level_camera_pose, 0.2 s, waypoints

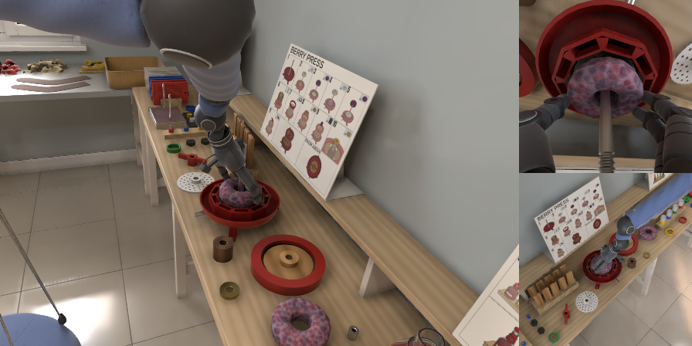R -3 570 904, 33 90 29, -58 -5 81, 112, tips 0 -71 177, 15 68 178, -15 59 178. Base. Camera 1452, 4 50 86, 100 -8 0
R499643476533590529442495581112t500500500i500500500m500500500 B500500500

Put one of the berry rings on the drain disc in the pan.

R499644476533590529442495581097t500518501i500486501m500486500
